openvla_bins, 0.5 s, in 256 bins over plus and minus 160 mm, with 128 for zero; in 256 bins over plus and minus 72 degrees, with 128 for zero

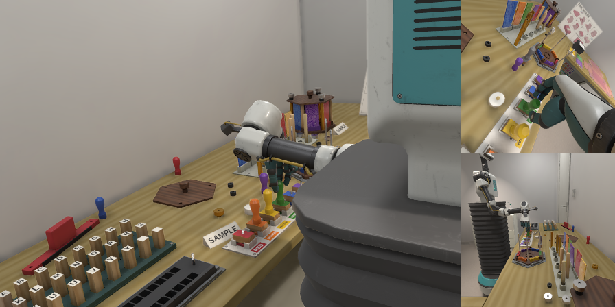R 124 77 1189, 10 95 31, 46 -32 83, 33, tips 15 23 124, 24 70 125, 6 71 125, -10 40 61, -22 39 58. Base. Camera 546, -10 -94 -32

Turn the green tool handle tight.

129 127 127 117 29 95 86 128 128 128 128 128 128 128 128 128 128 128 131 128 128 129 128 128 128
